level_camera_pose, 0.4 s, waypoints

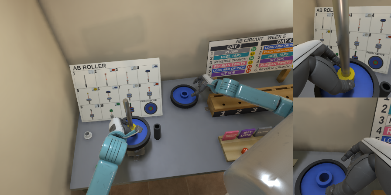R 202 786 684, -59 80 14, 23 -1 97, 46, tips 15 5 124, 15 88 125, 6 43 74. L -101 694 409, 44 81 39, 67 0 -75, 20, tips 16 -23 124, 15 -69 125, 7 -45 62. Base. Camera 1683, -4 78 63, 100 5 0
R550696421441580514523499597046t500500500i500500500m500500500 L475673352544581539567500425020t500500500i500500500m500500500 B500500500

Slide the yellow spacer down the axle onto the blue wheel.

R550697421441580514523499597044t500502500i500497500 L475675352544581539567500425004t500486497i502514497
